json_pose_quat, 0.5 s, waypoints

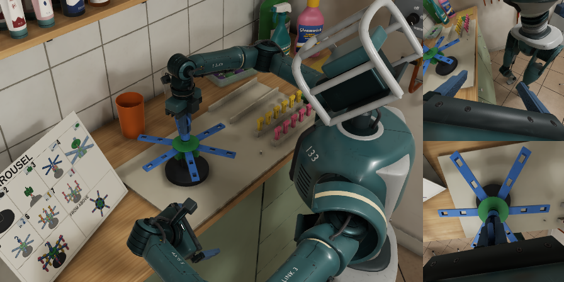R 493 -195 184, -2 2 -100, -40 -92 -1, 7. L 347 173 185, -37 -71 -60, -65 66 -38, 110. Base. Camera 138 927 1091, 19 -75 -63, -97 -24 0
{"right": {"position": [0.493, -0.195, 0.184], "rotation": [0.006, -0.979, 0.204, 0.012], "gripper": 0.007}, "left": {"position": [0.347, 0.173, 0.185], "rotation": [0.316, 0.263, -0.853, 0.320], "gripper": 0.110}, "base": [0.000, 0.000, 0.000]}

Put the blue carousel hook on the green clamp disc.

{"right": {"position": [0.495, -0.194, 0.183], "rotation": [0.015, -0.726, 0.687, 0.002], "gripper": 0.000}, "left": {"position": [0.348, 0.173, 0.185], "rotation": [0.316, 0.264, -0.853, 0.320]}}
